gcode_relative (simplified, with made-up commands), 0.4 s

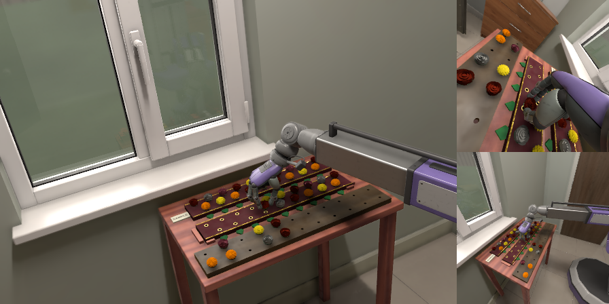R 659 481 49, 0 0 -100, 2 100 0, 20, tips 16 30 121, 24 65 123, 6 65 123, -8 28 65, -17 31 57. Camera -427 711 804, 88 -11 -46, -19 -97 -12

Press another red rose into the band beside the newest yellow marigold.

G91 G1 X0.5 Y-1.0 Z-1.3 A0.0 B0.0 C0.0 S4.5
M100 (thumb) 0.3 7.9 -3.4
M100 (index) -0.8 -4.7 -1.2
M100 (middle) -0.7 -5.2 -2.7
M100 (ring) 0.1 1.0 -0.6
